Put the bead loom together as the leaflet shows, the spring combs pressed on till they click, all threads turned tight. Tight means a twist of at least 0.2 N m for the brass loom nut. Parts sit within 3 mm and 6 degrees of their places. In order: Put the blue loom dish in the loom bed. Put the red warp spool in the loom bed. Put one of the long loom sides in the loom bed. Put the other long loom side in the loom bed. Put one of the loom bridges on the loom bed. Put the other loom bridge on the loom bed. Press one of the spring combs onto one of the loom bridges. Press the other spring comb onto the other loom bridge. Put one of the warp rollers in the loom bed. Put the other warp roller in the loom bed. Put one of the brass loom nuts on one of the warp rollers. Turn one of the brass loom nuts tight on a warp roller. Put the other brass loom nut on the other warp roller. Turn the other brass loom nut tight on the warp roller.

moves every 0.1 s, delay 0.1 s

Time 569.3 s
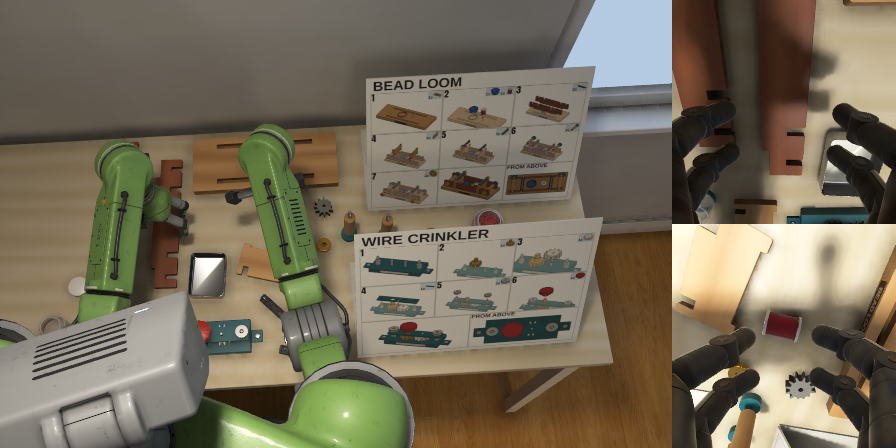C568 R478845399503600502459499591041t518472647i518528647m482528646r482472646e496799324 L419845393500600500600500503070t518543646i518457647m482457647r482543647e412789316

R500498501507467498500
R501499500507467498500
R501498501508467497500
R501499501508467496500
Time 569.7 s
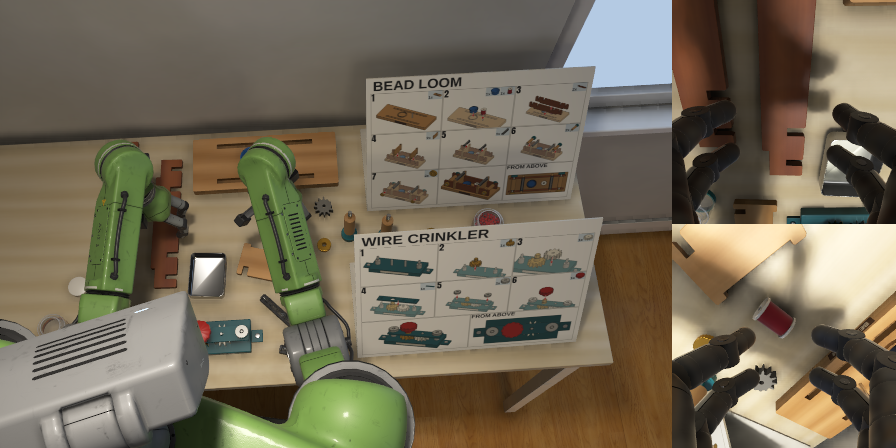C568 R478845400502599514422493562041t518472647i518528647m482528646r482472646e497803319 L419845393500600500600500503070t518543646i518457647m482457647r482543647e412789316

R500499501508467495500
R500499500508467494500
R500499500508468494500
R500499500507471494500
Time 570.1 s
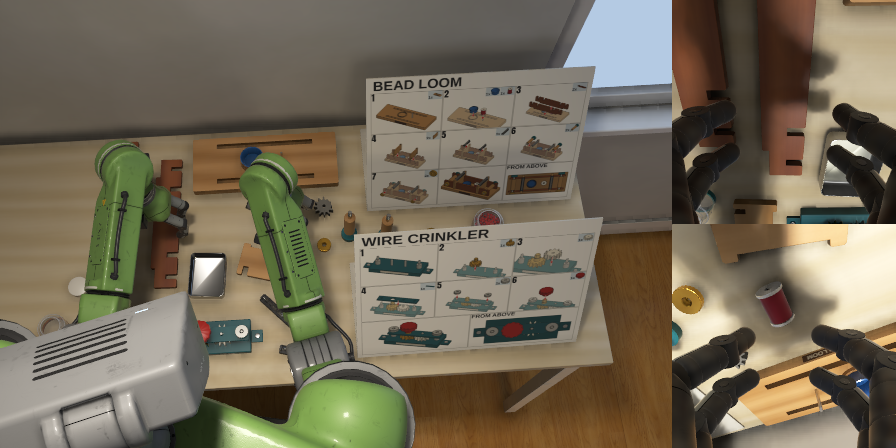C568 R478845401501597525402496520041t518472647i518528647m482528646r482472646e499806314 L419845393500600500600500503070t518543646i518457647m482457647r482543647e412789316

R501499501506476495500
R501499500504485497500
hold
hold
